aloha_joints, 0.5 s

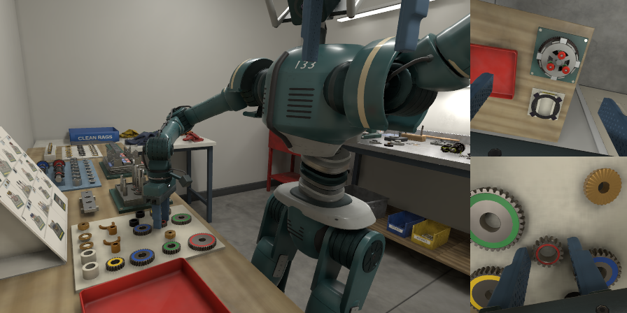R joints 51 53 -77 116 61 -83 104, 363 -211 17, 0 0 -100, 66 75 0, 40. L joints 5 126 29 117 -43 98 -141, 289 300 433, 0 0 -100, 0 100 0, 110. Torso joints 476. Base. Camera 564 515 379, -50 -83 -23, -86 51 3
[0.085, 2.192, 0.505, 2.048, -0.742, 1.719, -2.459, 1.00, 0.892, 0.926, -1.351, 2.032, 1.063, -1.455, 1.817, 0.36, 0.476, 0.000, 0.000, 0.000]

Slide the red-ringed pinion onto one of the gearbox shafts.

[0.085, 2.191, 0.505, 2.049, -0.742, 1.719, -2.459, 1.00, 0.903, 0.939, -1.338, 2.052, 1.081, -1.472, 1.818, 0.00, 0.476, 0.000, 0.000, 0.000]
